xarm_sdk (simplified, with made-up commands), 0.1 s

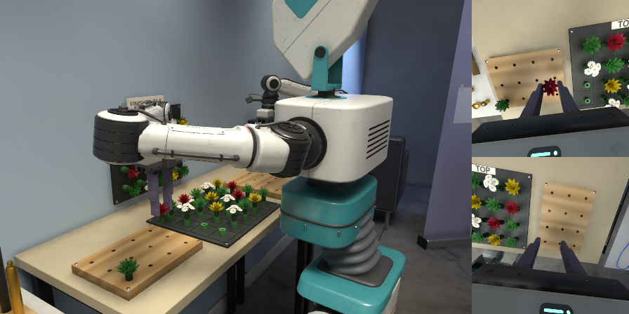R 409 -283 170, 1 0 -100, 10 -99 0, 53. L 408 261 114, 0 1 -100, 10 -99 -1, 37. Base. Camera -281 837 489, 58 -77 -25, -80 -60 0
right.set_servo_cartesian([409.2, -282.9, 170.0, -179.8, -0.3, 5.9])
right.set_gripper_position(349)
left.set_servo_cartesian([408.2, 261.4, 114.2, -179.5, -0.2, 5.7])
left.set_gripper_position(248)
base.move(0.0, 0.0, 0.0)

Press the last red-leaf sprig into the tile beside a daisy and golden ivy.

right.set_servo_cartesian([409.3, -282.7, 169.8, -179.8, -0.3, 5.9])
left.set_servo_cartesian([396.9, 214.3, 114.2, -179.9, -0.1, 5.7])
left.set_gripper_position(231)
